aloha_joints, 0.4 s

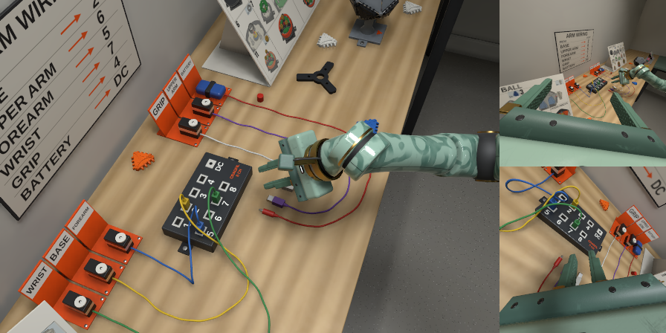R joints 33 30 -29 115 44 -98 12, 572 -222 106, 71 1 -70, 57 -59 57, 22. L joints 14 66 27 126 -89 66 -45, 454 296 404, 65 -72 -24, -76 -63 -18, 110. Torso joints 302. Base. Camera 392 231 826, 25 -52 -82, -92 -39 -4
[0.249, 1.158, 0.467, 2.192, -1.560, 1.145, -0.785, 1.00, 0.574, 0.519, -0.500, 2.003, 0.762, -1.702, 0.211, 0.20, 0.302, 0.000, 0.000, 0.000]

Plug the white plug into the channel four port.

[0.249, 1.159, 0.466, 2.193, -1.561, 1.144, -0.784, 1.00, 0.604, 0.837, -0.661, 2.157, 0.852, -1.597, -0.406, 0.20, 0.302, 0.000, 0.000, 0.000]
